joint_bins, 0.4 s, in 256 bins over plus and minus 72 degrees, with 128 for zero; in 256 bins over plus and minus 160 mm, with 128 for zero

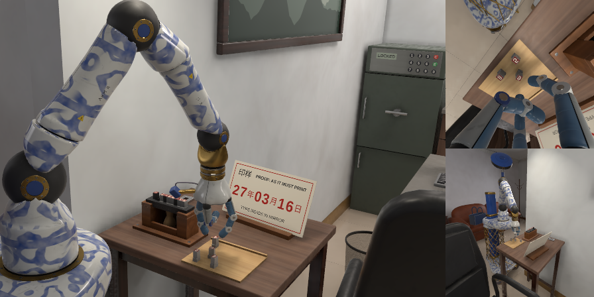R joints 44 28 17 119 -14 33 -25, 413 -200 76, 3 0 -100, 99 12 3, 36, tips 0 29 102, 21 12 147, -21 12 147. Torso joints 532. Base. Camera -551 -672 608, 87 41 -28, 43 -90 3

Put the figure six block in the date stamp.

128 132 127 126 126 128 125 65 128 128 128 128 128 128 128 128 128 128 128 128 128
